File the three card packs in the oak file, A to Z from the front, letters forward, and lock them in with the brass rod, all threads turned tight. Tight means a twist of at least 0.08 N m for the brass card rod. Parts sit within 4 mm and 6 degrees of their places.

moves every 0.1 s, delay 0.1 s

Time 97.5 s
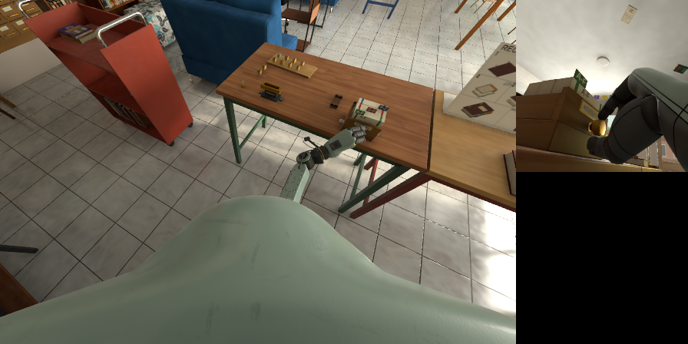C561 R611648381588516545523404488017t520531648i520582650m508553589r487548580e517658279

hold
hold
R501500500501500501500i500499500
R502499500502500502500t500503500i500495500
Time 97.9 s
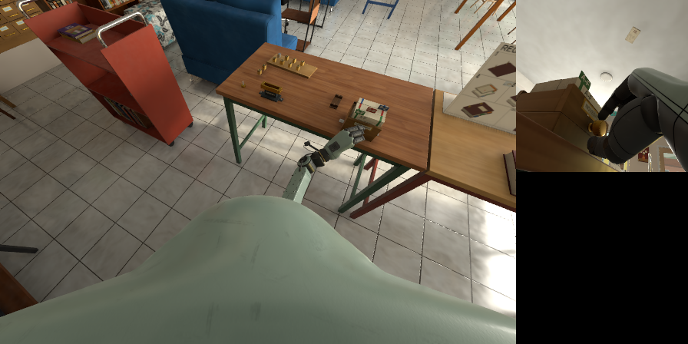C561 R611648381588512546518402490017t519531648i520582650m508553589r487548580e518658279

R501499500502500503500t500504500
R500499500502500503500i501494500
R500499500502500505500t500503500i501494500
R500499500504501507500t500503501i500499500
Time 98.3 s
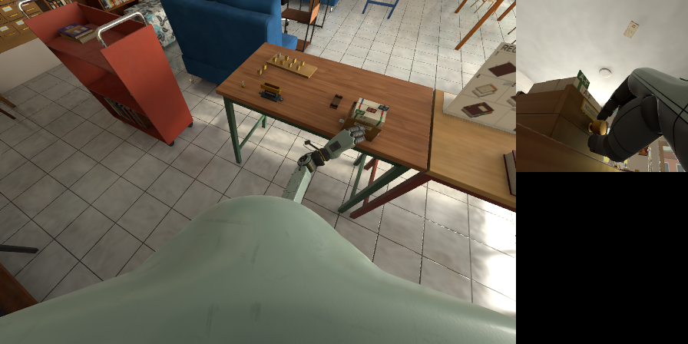C561 R611647381588515546523403487011t520535648i521577651m508553589r487548580e517658279

R501499499507501513500t500499500i500497499
R502499499510500519500t501506498i501491497m500500499r500500498
R501498499512500522500t501513496i502483495m500499496r500500496
R500498499512500522500t501518495i503480494
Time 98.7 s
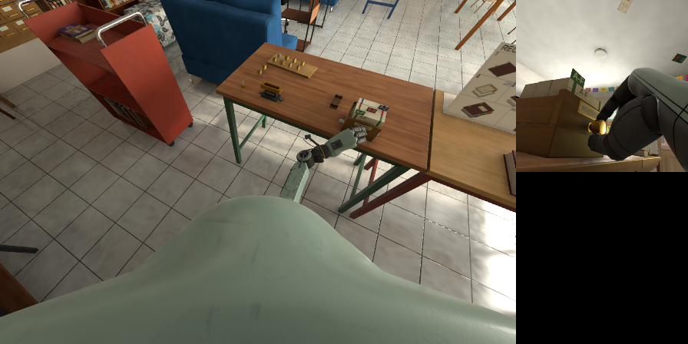C561 R611647381584526548540411478010t520535648i521575650m508553589r487548579e516658279

R501498499512500522500t501517495m500500496r500500496
R501498499512500523500m500500496r500500497
R501498499512500524500m500500496r500500497
R502499499512500524500m500500496r500501497
